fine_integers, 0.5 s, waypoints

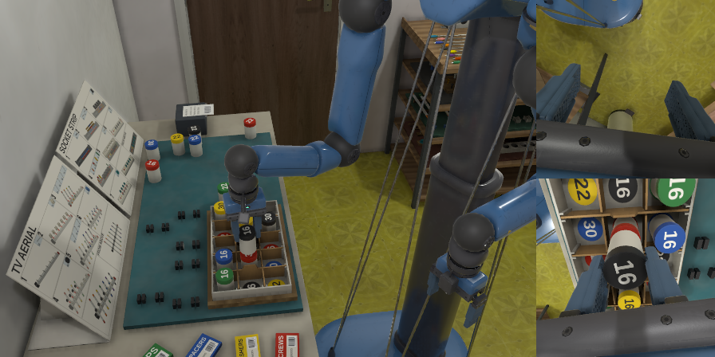R 425 -216 157, 0 -1 -100, 92 -38 0, 43. L 170 211 117, 0 0 -100, 5 100 0, 94. Base. Camera 885 564 1042, -44 -65 -62, -81 58 -3
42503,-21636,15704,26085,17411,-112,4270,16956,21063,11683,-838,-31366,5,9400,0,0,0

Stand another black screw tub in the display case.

45653,-16249,13802,27314,15545,39,3246,16945,21070,11680,-838,-31366,15,9400,-16,-1,-1
